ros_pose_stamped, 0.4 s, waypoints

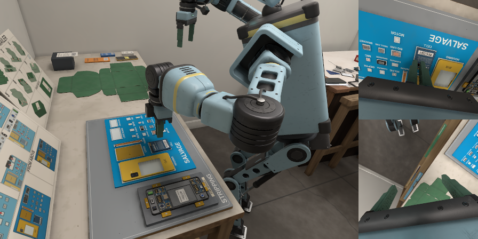R 425 77 271, 0 0 -100, 0 100 0, 110. L 337 471 62, 1 2 -100, -71 70 0, 6. Base. Camera 50 990 518, 32 -77 -56, -91 -42 5
right_pose: {position: {x: 0.4249, y: 0.0771, z: 0.2714}, orientation: {x: 0.000, y: 1.000, z: 0.000, w: 0.001}}
right_gripper: {position: 0.1100}
left_pose: {position: {x: 0.3374, y: 0.4707, z: 0.0618}, orientation: {x: -0.384, y: 0.923, z: 0.007, w: 0.010}}
left_gripper: {position: 0.0063}
base: {forward: 0.0000, left: 0.0000, turn_left: 0.000}

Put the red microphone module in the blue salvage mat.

right_pose: {position: {x: 0.4249, y: 0.0770, z: 0.2713}, orientation: {x: 0.000, y: 1.000, z: 0.000, w: 0.000}}
left_pose: {position: {x: 0.4181, y: 0.4238, z: 0.0540}, orientation: {x: -0.384, y: 0.923, z: 0.004, w: 0.012}}
left_gripper: {position: 0.0065}
base: {forward: 0.0001, left: -0.0001, turn_left: 0.000}
